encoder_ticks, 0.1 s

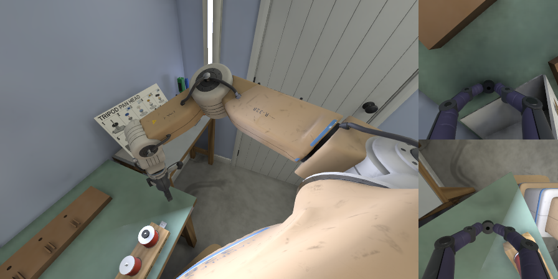R joints 98 -4 -121 81 -60 12 -1, 388 -67 78, 0 0 -100, -100 4 0, 15, tips 0 -17 146, 0 15 146. L joints 81 52 -118 42 -59 16 85, 385 617 18, 0 10 -100, -100 4 1, 18, tips 0 18 147, 0 -16 148. Torso joints 589. Base. Camera 84 -46 613, 58 -44 -69, -60 -80 0
3162,2006,671,2974,1371,2183,2034,15,0,-17,146,0,15,146,2964,2644,700,2532,1378,2225,3017,18,0,18,147,0,-16,148,589,0,0,2048

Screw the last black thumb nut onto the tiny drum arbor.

3163,2006,671,2974,1371,2183,2034,1,0,-9,143,0,2,141,2964,2644,700,2531,1378,2225,3017,1,0,10,143,0,-4,142,589,0,0,2048
